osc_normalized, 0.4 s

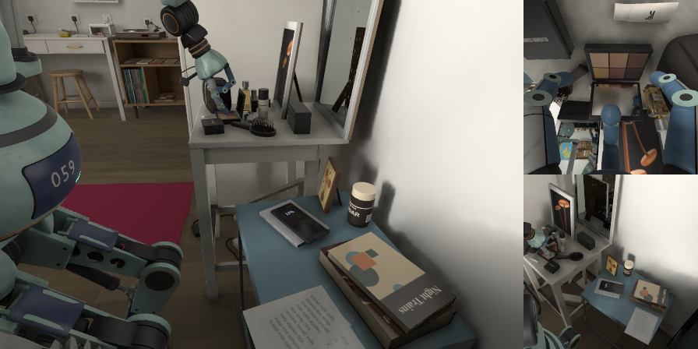R 306 447 694, 50 6 -87, 30 92 24, 89, tips 0 -68 146, 60 34 147, 18 -10 95. Camera 308 -437 917, 9 87 -48, 99 -10 1

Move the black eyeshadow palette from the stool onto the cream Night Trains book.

[0.029, 0.047, -0.109, 0.000, 0.000, 0.000, -0.26, 0.000, 0.000, 0.000, 0.000, 0.000, 0.000, 0.000, 0.000, 0.000]
